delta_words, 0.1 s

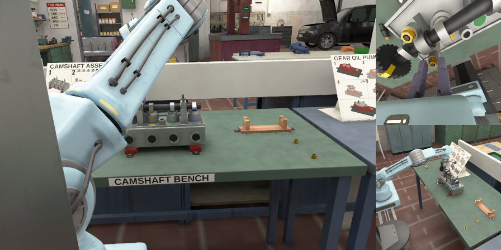R -154 218 861, 0 100 0, 96 -1 -29, 20. Base. Camera 395, -1 34 94, 100 2 0

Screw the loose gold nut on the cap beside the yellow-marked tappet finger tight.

R left 2 away 1 close 13 B500500500
